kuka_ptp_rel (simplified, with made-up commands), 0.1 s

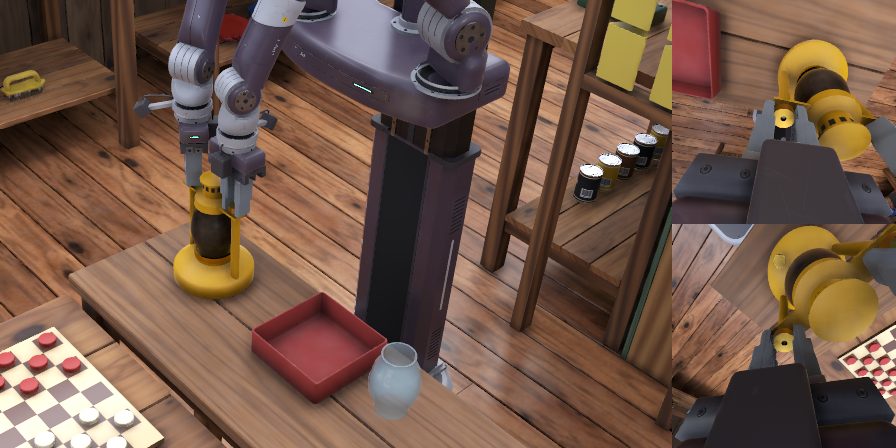R joints -18 35 31 89 0 26 -128, 441 -64 998, 0 0 -100, 56 83 0, 23. L joints -19 37 27 91 -1 25 21, 442 60 999, 0 0 -100, 3 -100 0, 23. Torso joints 864. Base. Camera 1351 1140 1983, -60 -55 -58, -71 70 8

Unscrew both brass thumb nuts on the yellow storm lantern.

R: PTP_REL {A1 -0.01, A2 -0.03, A3 0.03, A4 -0.01, A5 -0.03, A6 0.00, A7 -10.54}
R: GRIP(0.0)
L: PTP_REL {A1 0.01, A2 -0.03, A3 0.05, A4 -0.06, A5 0.06, A6 0.06, A7 10.64}
L: GRIP(0.5)
